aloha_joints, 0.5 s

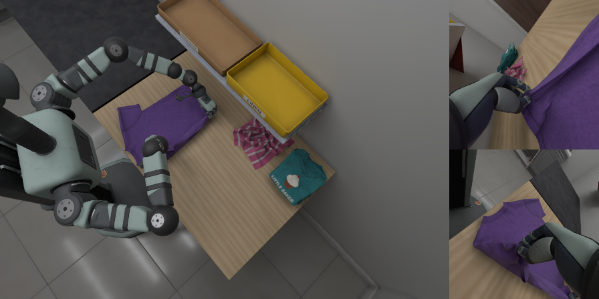R joints 105 35 90 122 63 -20 -99, 351 -47 920, 4 -18 -98, -25 95 -18, 0, tips 12 39 101, 14 50 105, 3 47 104, -11 43 102. L joints 106 20 41 68 -1 -27 -76, 634 56 867, 10 -16 -98, -41 89 -19, 0, tips 14 -40 101, 23 -47 105, 3 -45 105, -11 -41 102. Torso joints 668. Base. Camera 434 -453 1963, 17 28 -95, 92 -38 6
[1.855, 0.341, 0.719, 1.187, -0.023, -0.479, -1.329, 0.00, 0.014, -0.040, 0.101, 0.023, -0.047, 0.105, 0.003, -0.045, 0.105, -0.011, -0.041, 0.102, 1.827, 0.607, 1.564, 2.136, 1.105, -0.357, -1.724, 0.00, 0.012, 0.039, 0.101, 0.014, 0.050, 0.105, 0.003, 0.047, 0.104, -0.011, 0.043, 0.102, 0.668, 0.000, 0.000, 0.000]

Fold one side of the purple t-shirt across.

[1.832, 0.413, 0.721, 1.223, -0.095, -0.480, -1.375, 0.00, 0.016, -0.060, 0.090, 0.016, -0.031, 0.097, 0.004, -0.038, 0.101, -0.011, -0.042, 0.102, 1.820, 0.360, 1.560, 2.102, 1.129, -0.248, -1.558, 0.00, 0.016, 0.059, 0.090, 0.016, 0.032, 0.098, 0.004, 0.040, 0.101, -0.011, 0.044, 0.102, 0.669, 0.000, 0.000, 0.000]
